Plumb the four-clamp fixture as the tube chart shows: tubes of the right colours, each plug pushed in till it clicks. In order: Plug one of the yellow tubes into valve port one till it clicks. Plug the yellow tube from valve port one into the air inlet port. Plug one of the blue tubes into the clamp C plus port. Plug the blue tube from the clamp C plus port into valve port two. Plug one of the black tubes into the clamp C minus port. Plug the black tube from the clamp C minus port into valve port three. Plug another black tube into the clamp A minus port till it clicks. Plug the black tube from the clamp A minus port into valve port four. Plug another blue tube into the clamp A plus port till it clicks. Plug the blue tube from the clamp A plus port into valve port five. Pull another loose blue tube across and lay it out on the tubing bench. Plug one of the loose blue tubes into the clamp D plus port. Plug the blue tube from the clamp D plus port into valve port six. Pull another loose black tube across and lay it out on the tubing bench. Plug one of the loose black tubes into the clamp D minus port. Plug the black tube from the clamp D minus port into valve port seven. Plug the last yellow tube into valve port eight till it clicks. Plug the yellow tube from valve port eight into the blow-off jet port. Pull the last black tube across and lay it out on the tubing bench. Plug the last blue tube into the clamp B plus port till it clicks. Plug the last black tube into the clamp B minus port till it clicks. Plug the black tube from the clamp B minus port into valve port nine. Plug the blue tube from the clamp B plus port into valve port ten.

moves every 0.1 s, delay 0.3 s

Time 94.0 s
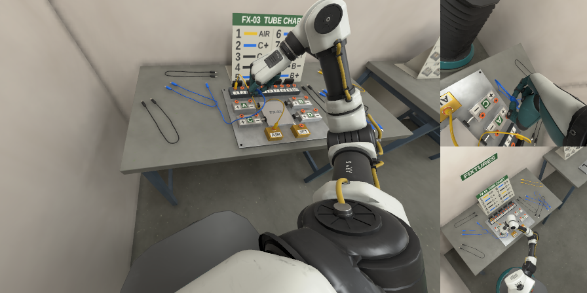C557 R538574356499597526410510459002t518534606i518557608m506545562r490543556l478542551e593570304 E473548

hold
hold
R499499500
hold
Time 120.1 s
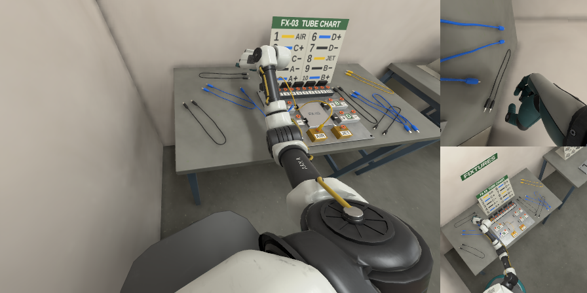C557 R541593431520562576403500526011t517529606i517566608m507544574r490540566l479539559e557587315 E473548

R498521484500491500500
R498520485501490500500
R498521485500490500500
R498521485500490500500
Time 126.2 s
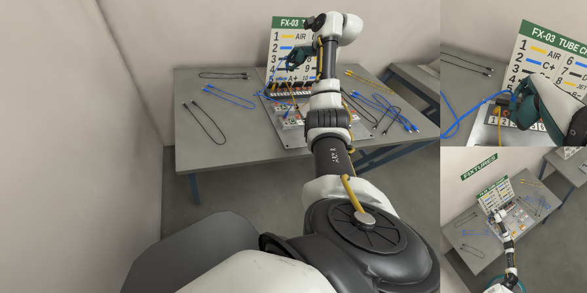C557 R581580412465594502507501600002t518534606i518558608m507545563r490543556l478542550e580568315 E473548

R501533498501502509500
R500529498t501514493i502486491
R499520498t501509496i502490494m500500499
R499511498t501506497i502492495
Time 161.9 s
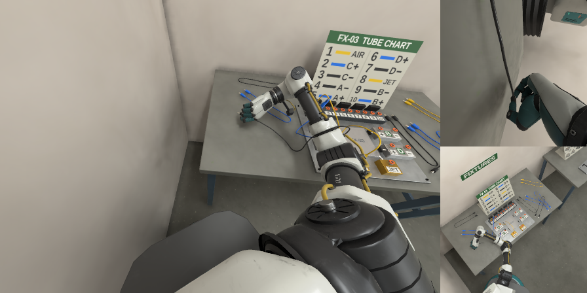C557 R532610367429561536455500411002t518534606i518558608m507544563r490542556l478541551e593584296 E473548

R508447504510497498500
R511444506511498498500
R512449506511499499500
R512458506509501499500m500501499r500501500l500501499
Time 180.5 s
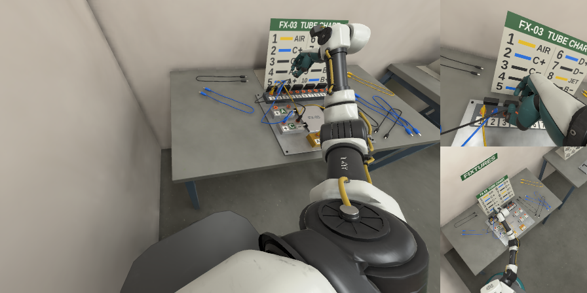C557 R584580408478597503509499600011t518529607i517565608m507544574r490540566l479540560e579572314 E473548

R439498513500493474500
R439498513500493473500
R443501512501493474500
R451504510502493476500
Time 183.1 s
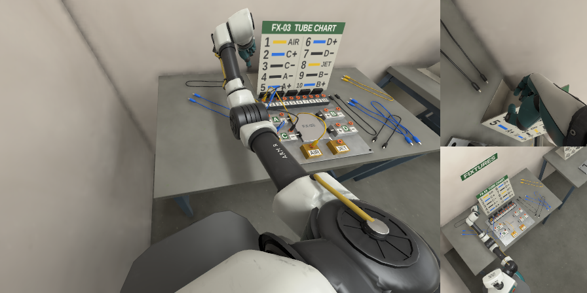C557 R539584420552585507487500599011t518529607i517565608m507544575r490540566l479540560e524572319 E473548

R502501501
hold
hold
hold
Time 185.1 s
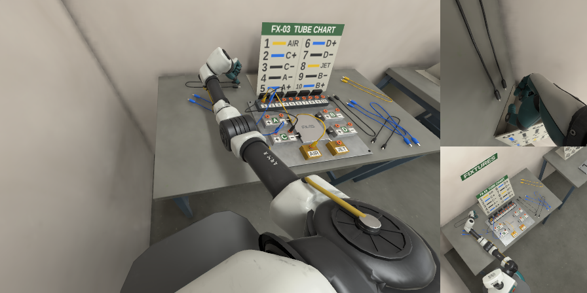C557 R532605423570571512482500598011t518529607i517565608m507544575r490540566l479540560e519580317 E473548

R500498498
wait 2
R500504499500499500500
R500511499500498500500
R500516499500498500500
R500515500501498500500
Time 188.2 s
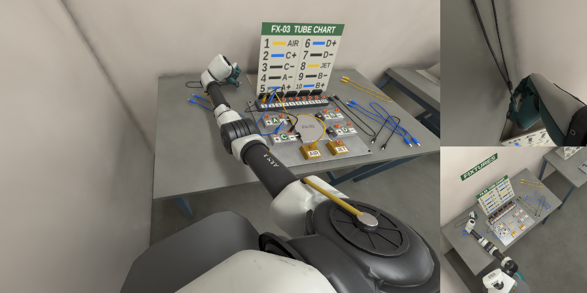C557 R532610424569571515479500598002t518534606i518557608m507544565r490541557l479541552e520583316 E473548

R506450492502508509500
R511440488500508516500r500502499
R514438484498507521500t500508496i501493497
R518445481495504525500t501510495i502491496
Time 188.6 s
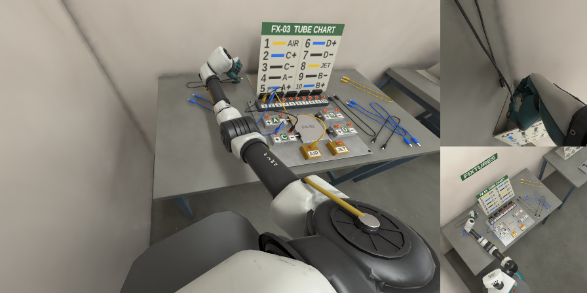C557 R533598422567574512486497599002t518534606i518557608m507545563r490542556l478542551e520580317 E473548

R520458478491499527500t501511494i502490495
R521473476489494526500t501513493i502489493
R521484476488490525500t501514492i502487492
R520492476489486523500t502516490i503486491
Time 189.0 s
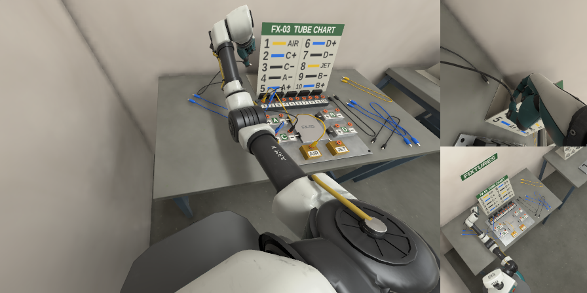C557 R539578415539592503492500600002t518534606i519557608m507545563r490543556l478542550e529573322 E473548

R519496477491483520500
R518498477493482518500t502516491
R517499477495482517500
R518499476497482516500
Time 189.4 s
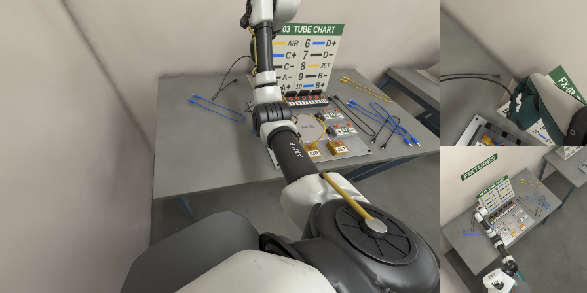C557 R545574405509599494472508596002t517534606i519557608m507545563r490543556l478542550e548572323 E473548

R520499475498483516500
R522499472497484516500
R525499469496486516500
R527499466494488516500
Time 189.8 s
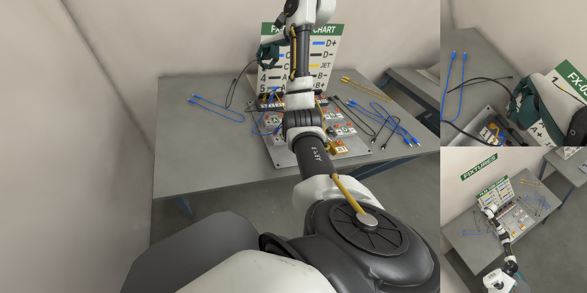C557 R552574396490599489448504585002t517534606i519557608m507545563r490543556l478542550e570572318 E473548

R529499463492489517500
R530502461489492517500
R531507461486495518500
R528515465484498519500
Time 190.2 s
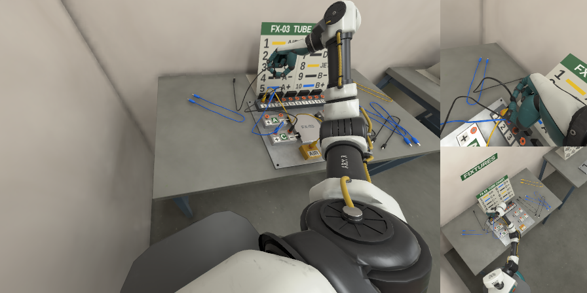C557 R561574383473594478432497574002t517534606i519557608m507545563r490543556l478542550e593567305 E473548

R523524472483501521500
R516533480485505517500
R510540488488507509500
R505538492492506502500
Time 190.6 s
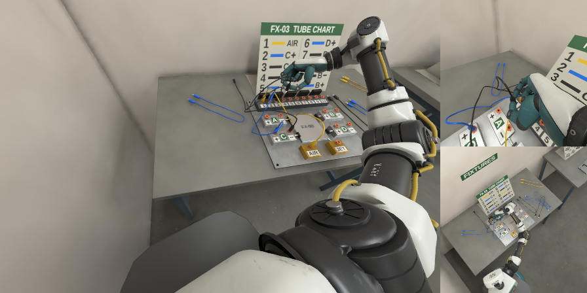C557 R570578370455580461430495571002t517534606i519557608m507545563r490543556l478542550e605558295 E473548

R501531495495504499500t502512494i501490494
R500520497497503499500t502509495i501492495
R500511498t502507496i501494497
R500503498t501507496
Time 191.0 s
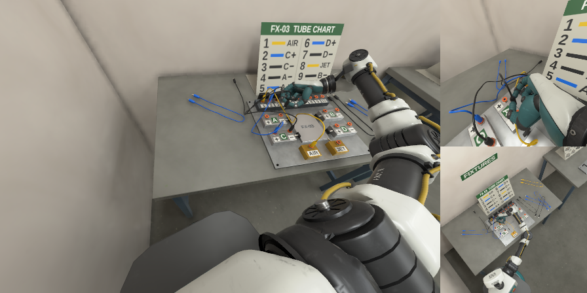C557 R573595365442567454436498577002t517534607i519557608m507545563r490543556l478542550e609558291 E473548

R499500498500500499500
hold
hold
hold
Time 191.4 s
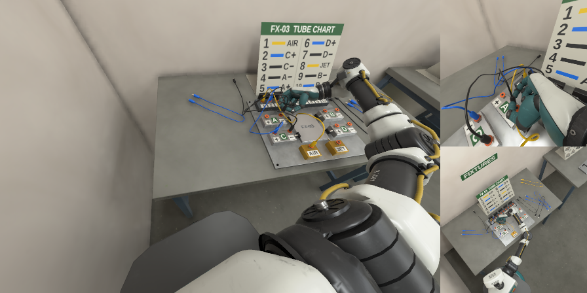C557 R573598365442567453437500578002t518534606i519557608m507545563r490543556l478542550e608560291 E473548

hold
hold
R499497497
hold
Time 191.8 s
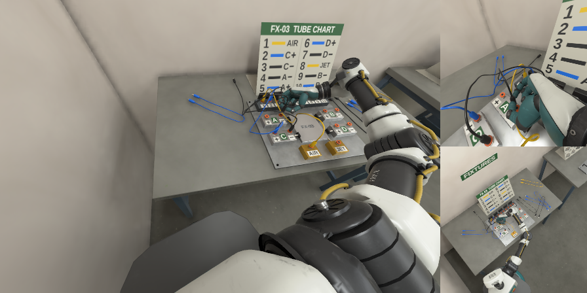C557 R573598365442567453437500578002t518534606i519557608m507545563r490543556l478542550e608560291 E473548

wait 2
R500499498
R501501498501500501500
R502503499502500502500
R501503499t500506496i500495497
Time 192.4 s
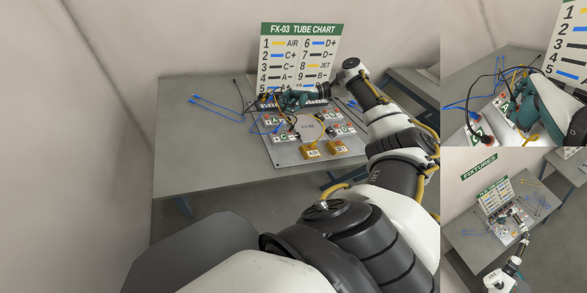C557 R573598365442567453437500578002t518534606i519557608m507545563r490543556l478542550e608560291 E473548

R500503498
R499502498t500506497
R499501498
Ri501493497
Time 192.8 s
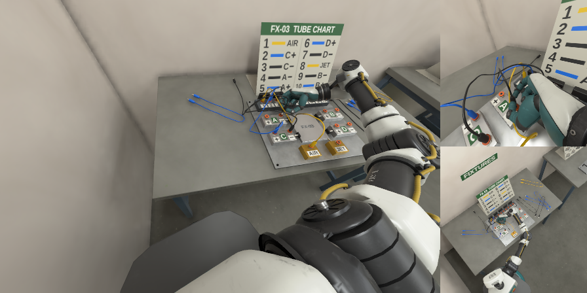C557 R574600366441567454437498578002t518534606i519557608m507545563r490543556l478542550e608561291 E473548

R500499497
hold
R500500498
R500500498
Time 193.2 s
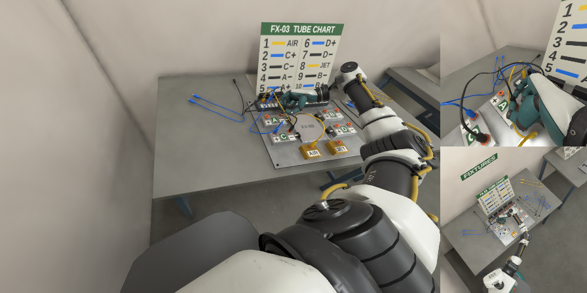C557 R574601366441567454437498578002t518534606i518557608m507545563r490543556l478542550e607562291 E473548

R499500498
R499501497
R499502497t500508496i501492496
Rt500509496i502491495
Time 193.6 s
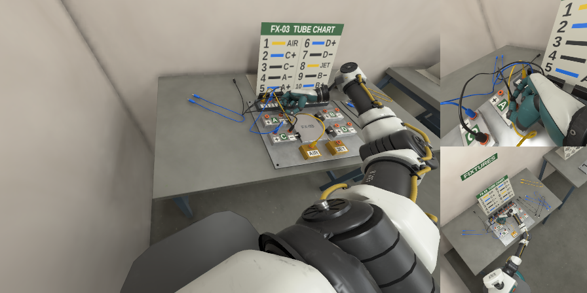C557 R574602366441567454437498578002t518534606i518557608m507545563r490543556l478542550e607563291 E473548

Rt500511495i502489494
Rt501512494i503488493
Rt501513493i503487492
Rt501514493i502486492
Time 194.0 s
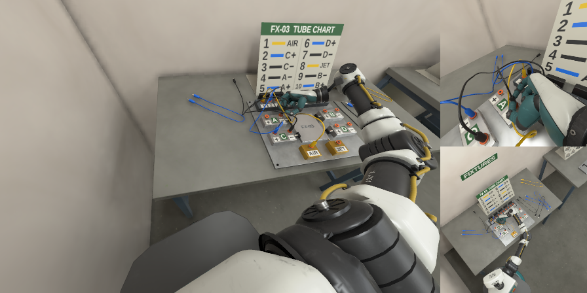C557 R574602366441567455437498578002t518534606i518557608m507545563r490543556l478542550e607563291 E473548

hold
hold
hold
hold
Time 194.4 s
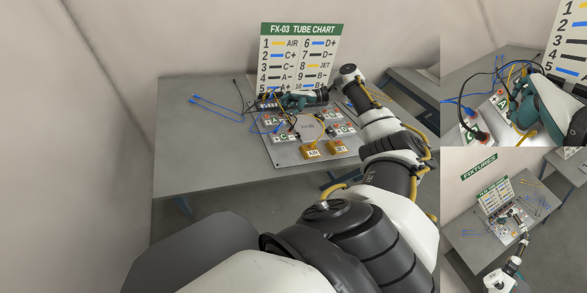C557 R574602366441567455437498578002t518534607i518557608m507545563r490543556l478542550e607563291 E473548

R500501498t502517490i504484490
R500503498t503523485i505479485
R500505498
R500506498t502524484i505478484
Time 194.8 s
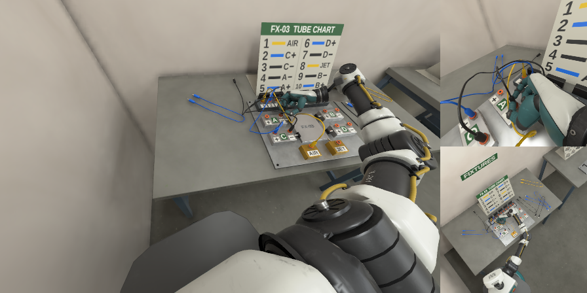C557 R574602366441567455437498578002t518534607i518557608m507545563r490543556l478542550e607563291 E473548

R500507497
R500507497
R500508498
R500507498
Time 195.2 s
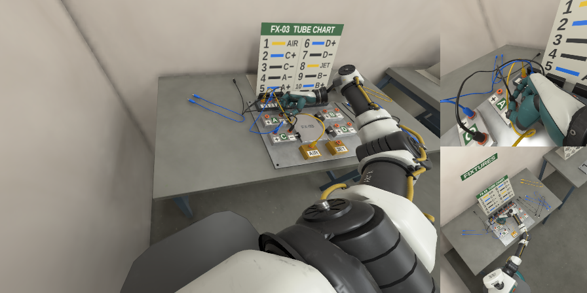C557 R574604366441567455437498578002t519534607i519557608m507545563r490543556l478542550e607565292 E473548

hold
hold
hold
R499504497
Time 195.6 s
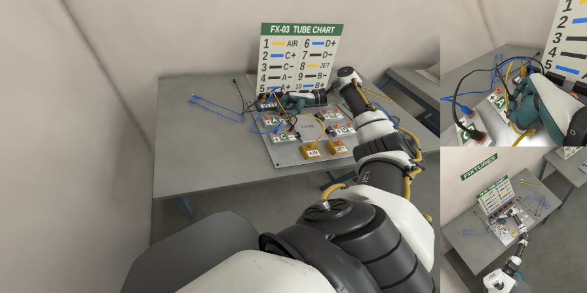C557 R575605366441567455437498578002t519534607i519557608m507545563r490543556l478542550e606566292 E473548

R499505497
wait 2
R499500497500500500500t501521487i504481487m500500501r500500501l500500501
R500496497t500512493i502491493m500499505r499500503
R500495497t499499499i500503499m500499509r500498507l501498505
Rt499494501i499508500m499501508r500497508l501497508
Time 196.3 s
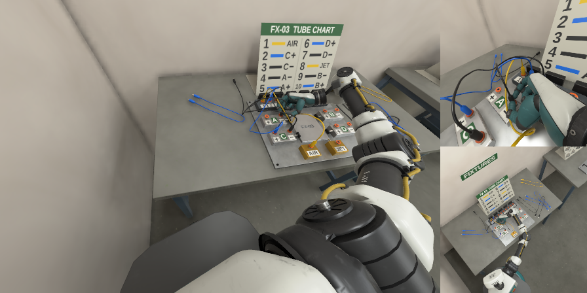C557 R575605367441567455437497578001t519534607i519557608m507545563r490543556l478542550e606566292 E473548

Rt499492502i498509500m499500506r500498506
R499495498t499494501m500499504r500499503
R503489501i500502500m500500501r500500502
R508481505501501500500t500500499m500500501
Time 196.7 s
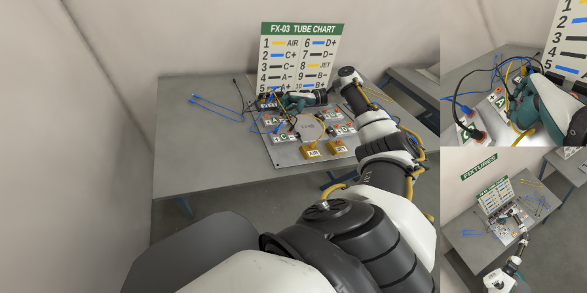C557 R575605366441567455437497578006t518532606i518562608m506545571r490541563l479539557e606565291 E473548

R511471509503501499500i500499500
R512464512506500498500
R510461514511500496500
R507463514514500495500
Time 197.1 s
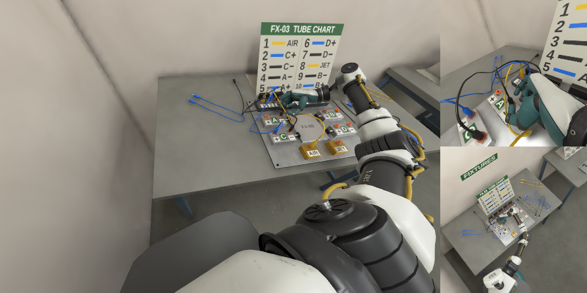C557 R576601367441567455438497578012t517528607i518566608m506544573r490540566l479539559e606564293 E473548

R506470512514501495500
R504479509511501496500
R502488504506500497500
hold
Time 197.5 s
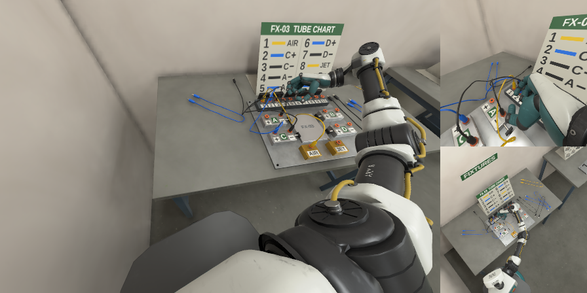C557 R581587374444575465438490578011t517528607i517566608m506544574r490540566l479539559e604561296 E473548

R499498498501500500500
hold
hold
hold
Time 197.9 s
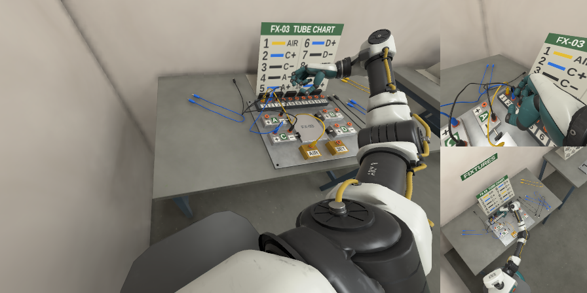C557 R582582377447581473437485576011t517528607i517566608m506544574r490540566l479539559e604559297 E473548

B500502505
B501507518
B502514536
B503520550
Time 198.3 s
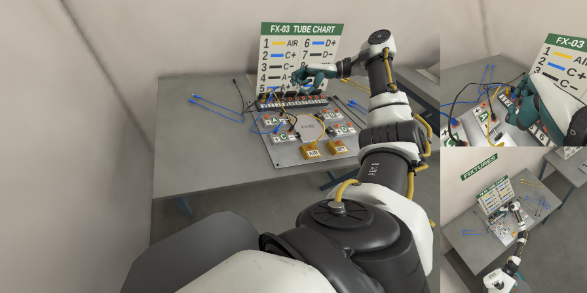C557 R582582377447581473438484577011t517528607i517566608m506544574r490540566l479539559e604559297 E473548

B503524558
B502524558
B502521552
B502515538
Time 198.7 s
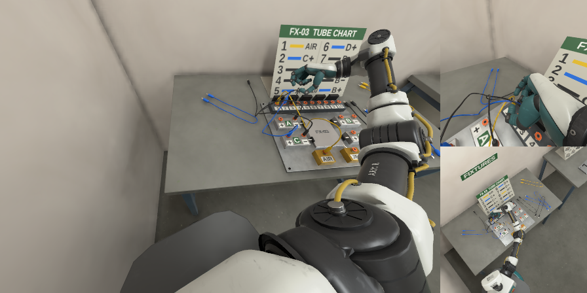C557 R582582377447580473438484576011t517528607i517566608m506544574r490540566l479539559e603559296 E473548

B501507520
hold
hold
hold
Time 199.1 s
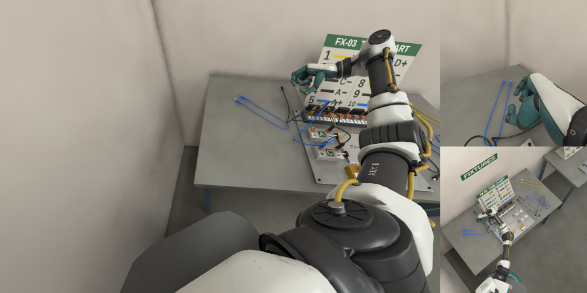C557 R583582377447581473437484576011t517528607i517566608m506544574r490540566l479539559e606559297 E473548

hold
R499492503505500497500
R504488511511500494500
R508487520517500491500
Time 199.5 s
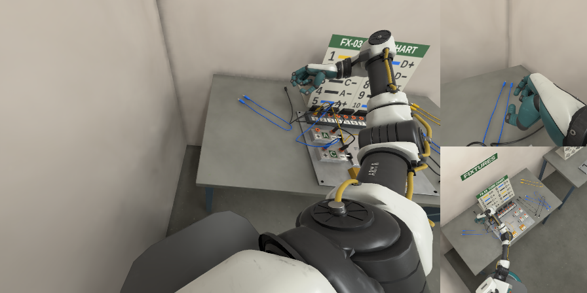C557 R582582377447580473438484577011t517528607i517566608m506544574r490540566l479539559e604559296 E473548

R510490527522500488500
R511493532524500485500
R512496534525499483500
R512497535524499482500
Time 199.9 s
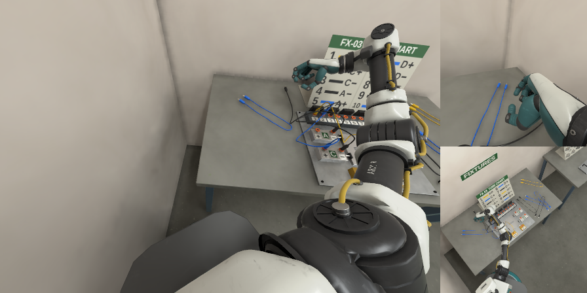C557 R585579385455588488436477573011t517528607i517566608m506544574r490540566l479539559e601559300 E473548

R512497534523498481500
R511498534522498479500
R511500533522498477500
R510505532521497476500
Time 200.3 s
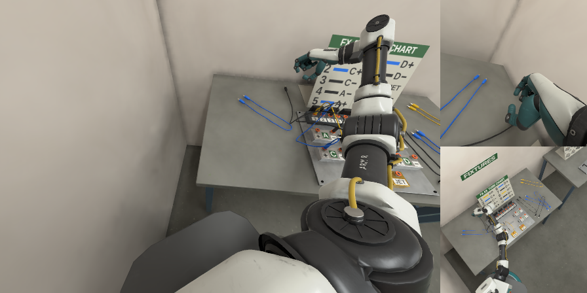C557 R592578400477595519428470563011t517528607i517566608m506544574r490540566l479539559e593560307 E473548

R509512530520497476500
R506527527518497475500
R505542523516497475500
R503548519514496477500
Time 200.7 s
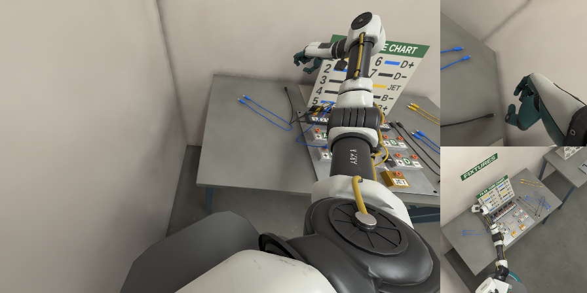C557 R597579414501590543419476553011t517528607i517566608m506544574r490540566l479539559e588561312 E473548

R502544513512497481500
R500536506507498488500
R500526501
R499514498501500499500
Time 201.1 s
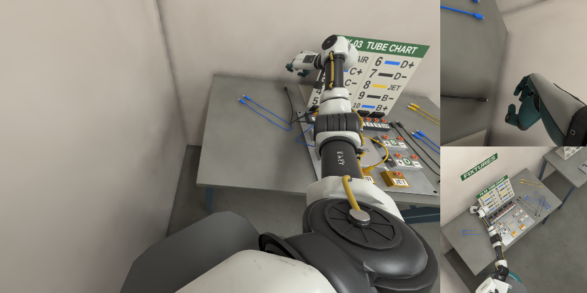C557 R600595426528572564411495545011t517528607i517566608m506544574r490540566l479539559e582571312 E473548

R499506497
R499501497
hold
hold
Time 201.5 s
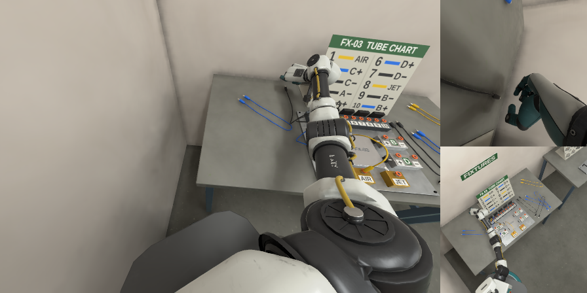C557 R601605428532567567410500544011t517528607i517566608m506544574r490540566l479539559e581574311 E473548

hold
R499498497
R499499497
R499504497
R498510498
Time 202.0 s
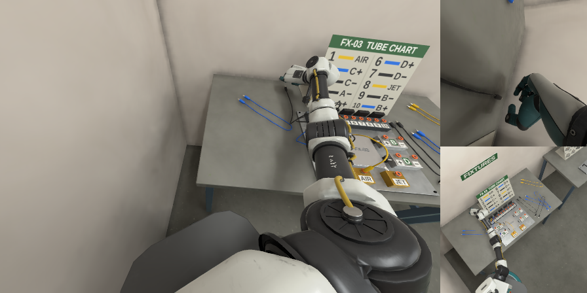C557 R601606428532567567410500544011t517528607i517566608m506544574r490540566l479539559e581574311 E473548

R498515498
R499515498500501500500
R500513497
R500509497
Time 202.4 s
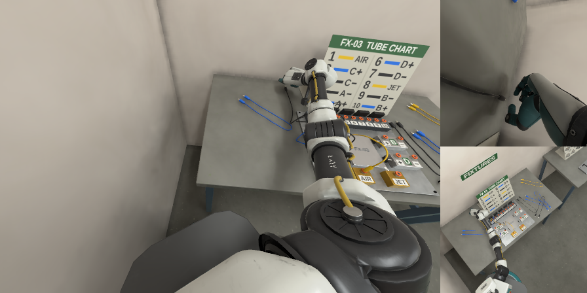C557 R601609428532567567410500544011t517528607i517566608m506544574r490540566l479539559e580574312 E473548

R499506497
R498505497t500505500i500495500
R498502497
R499501497i501495500
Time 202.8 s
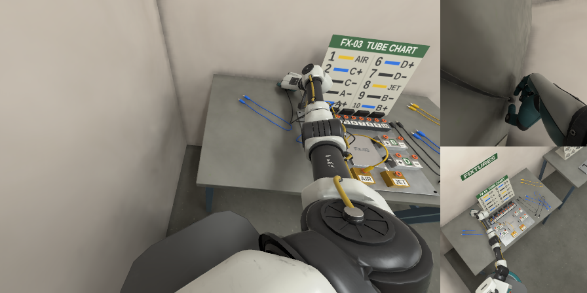C557 R601616428533567566410500544011t517528607i517566608m506544574r490540566l479539559e578575313 E473548

Ri501494500
hold
Rt501502500i501494500
Rt501501498i501497498
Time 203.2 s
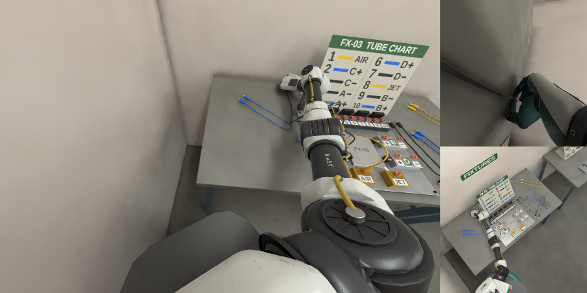C557 R601617429533567567410500544005t517533607i518562608m506544574r490540566l479539559e578574313 E473548

R500498496t501507496i501492495m500500498r500500498l500501498
R500495496t501512493i502487492m500500497r500500497l501500497
R500489497t501513493i503487492m500500497
R499484497t501510495i503488494m500500497r500500497l501501497
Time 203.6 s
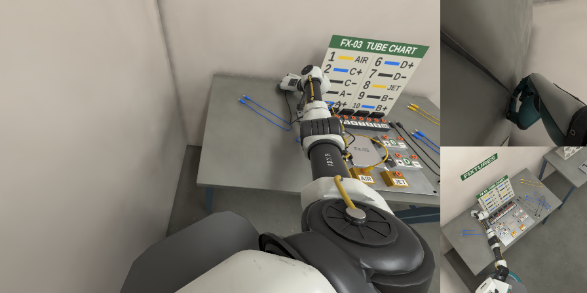C557 R601616429533567567410500544003t518533606i519559608m506544574r490540566l479539559e578574314 E473548

R498481496t500506498i501492497m500500497r500500497l501501498
R498481496m500500497l500500498
R500487497t500505498i498493496m500500497r500500497l500500498
R500493498m500500497l500500498
